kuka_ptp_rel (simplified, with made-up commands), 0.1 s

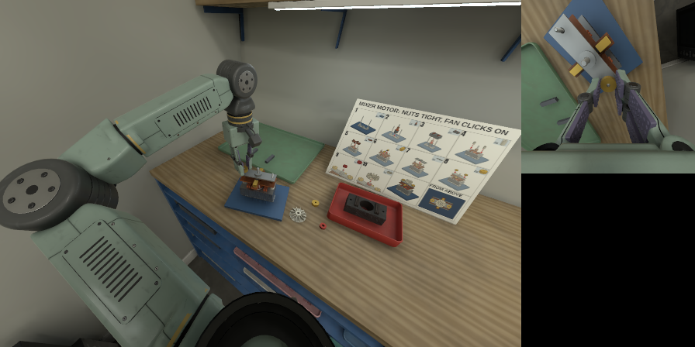R joints -67 107 70 106 67 104 99, 659 78 1002, 0 0 -100, -59 81 0, 22. Torso joints 612. Base. Head 3 42. Camera 239 4 1349, 74 4 -67, 5 -100 0

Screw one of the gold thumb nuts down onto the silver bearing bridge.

PTP_REL {A1 0.03, A2 -0.03, A3 -0.01, A4 0.03, A5 0.04, A6 0.06, A7 12.35}
GRIP(13.6)
